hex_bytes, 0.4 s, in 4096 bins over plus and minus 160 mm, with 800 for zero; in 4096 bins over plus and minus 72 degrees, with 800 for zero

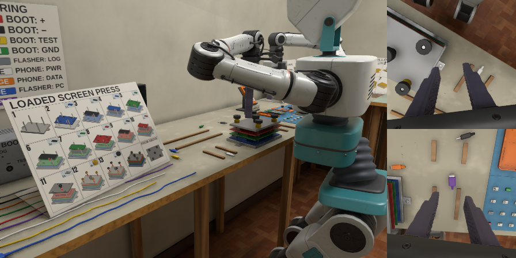R 378 244 1369, 0 100 0, 76 0 65, 44. L 199 248 1038, 0 100 1, -12 1 -99, 41. Base. Camera 390, 0 28 96, 100 1 0

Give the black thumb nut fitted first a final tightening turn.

7DD5918008057FA34EA6F4D0B998197FC803759AE3800800800
